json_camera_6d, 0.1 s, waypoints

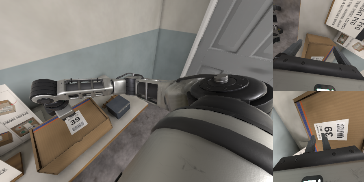R -328 105 445, -27 49 83, 66 72 -21, 22. L -384 234 214, -22 47 86, -75 -64 15, 105. Base. Head -48 44. Camera 551, 0 -73 -69
{"right": {"position": [-0.328, 0.105, 0.445], "rotation": [0.700, -0.488, 0.522, 0.661, 0.720, -0.213], "gripper": 0.022}, "left": {"position": [-0.384, 0.234, 0.214], "rotation": [-0.622, 0.609, -0.492, -0.751, -0.642, 0.154], "gripper": 0.105}, "base": [0.000, 0.000, 0.000], "head": [-0.842, 0.760]}

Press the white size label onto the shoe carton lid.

{"right": {"position": [-0.288, 0.090, 0.417], "rotation": [0.700, -0.490, 0.519, 0.662, 0.718, -0.214], "gripper": 0.057}, "left": {"position": [-0.384, 0.234, 0.214], "rotation": [-0.628, 0.601, -0.493, -0.747, -0.644, 0.166], "gripper": 0.105}, "base": [0.000, 0.000, 0.000], "head": [-0.840, 0.760]}
